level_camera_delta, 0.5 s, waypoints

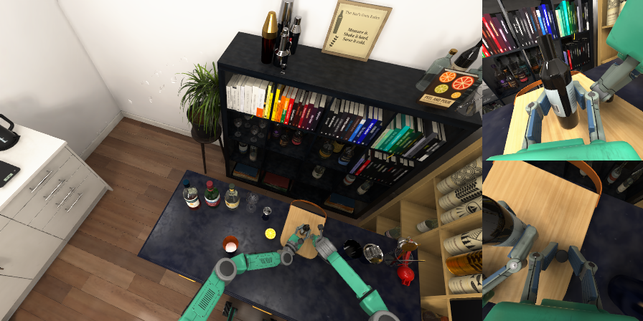R 449 1321 344, 12 86 49, 97 0 -23, 20. L 390 1299 384, 68 9 73, 73 0 -68, 29. Base. Camera 1370, 1 84 55, 100 -2 0

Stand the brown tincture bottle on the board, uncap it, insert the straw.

R501517500500500500512 L500500500501501501471 B500500500
